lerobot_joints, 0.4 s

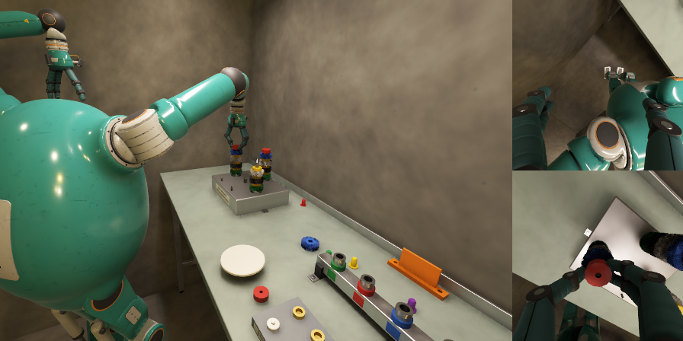R joints 119 47 -117 60 130 -78 120, 589 -215 217, 0 1 -100, -7 -100 -1, 27, tips 0 -24 145, 12 20 146, -12 22 146. L joints 35 137 20 119 -25 102 -45, 189 266 427, 0 0 -100, 0 -100 0, 126, tips 0 75 145, 12 -74 147, -12 -74 147. Torso joints 482. Base. Camera -442 -690 489, 89 32 -33, 35 -94 3
{"right_j1.pos": 119.4, "right_j2.pos": 46.7, "right_j3.pos": -116.8, "right_j4.pos": 59.6, "right_j5.pos": 129.8, "right_j6.pos": -78.5, "right_j7.pos": 119.6, "right_grip.pos": 22, "right_thumb_x.pos": 0.0, "right_thumb_y.pos": -23.6, "right_thumb_z.pos": 145.0, "right_index_x.pos": 11.5, "right_index_y.pos": 20.3, "right_index_z.pos": 145.9, "right_middle_x.pos": -11.5, "right_middle_y.pos": 21.6, "right_middle_z.pos": 146.0, "left_j1.pos": 35.2, "left_j2.pos": 136.7, "left_j3.pos": 20.2, "left_j4.pos": 119.2, "left_j5.pos": -25.0, "left_j6.pos": 101.5, "left_j7.pos": -45.0, "left_grip.pos": 100, "left_thumb_x.pos": 0.0, "left_thumb_y.pos": 75.1, "left_thumb_z.pos": 145.4, "left_index_x.pos": 11.5, "left_index_y.pos": -74.0, "left_index_z.pos": 146.6, "left_middle_x.pos": -11.5, "left_middle_y.pos": -74.0, "left_middle_z.pos": 146.5, "t1.pos": 482.0, "forward.pos": 0.0, "left.pos": 0.0, "turn_left.pos": 0.0}

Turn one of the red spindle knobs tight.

{"right_j1.pos": 122.3, "right_j2.pos": 45.1, "right_j3.pos": -123.9, "right_j4.pos": 59.8, "right_j5.pos": 135.4, "right_j6.pos": -75.6, "right_j7.pos": 164.1, "right_grip.pos": 10, "right_thumb_x.pos": 0.0, "right_thumb_y.pos": -2.2, "right_thumb_z.pos": 136.8, "right_index_x.pos": 11.5, "right_index_y.pos": 4.9, "right_index_z.pos": 140.7, "right_middle_x.pos": -11.5, "right_middle_y.pos": 4.8, "right_middle_z.pos": 140.1, "left_j1.pos": 35.1, "left_j2.pos": 136.7, "left_j3.pos": 20.2, "left_j4.pos": 119.2, "left_j5.pos": -25.0, "left_j6.pos": 101.4, "left_j7.pos": -45.1, "left_grip.pos": 100, "left_thumb_x.pos": 0.0, "left_thumb_y.pos": 75.1, "left_thumb_z.pos": 145.4, "left_index_x.pos": 11.5, "left_index_y.pos": -74.0, "left_index_z.pos": 146.6, "left_middle_x.pos": -11.5, "left_middle_y.pos": -74.0, "left_middle_z.pos": 146.5, "t1.pos": 482.2, "forward.pos": 0.1, "left.pos": 0.0, "turn_left.pos": 0.0}
